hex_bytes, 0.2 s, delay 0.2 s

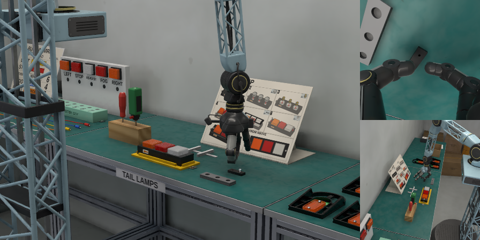R 183 625 1971, 0 100 0, 25 0 97, 15, tips 0 -21 158, 30 125 157, 0 18 161, -30 124 157. Camera 669, 0 24 97, 100 0 0

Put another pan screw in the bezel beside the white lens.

7D37E580F8028037F8E64800800800800800800800800800800800800
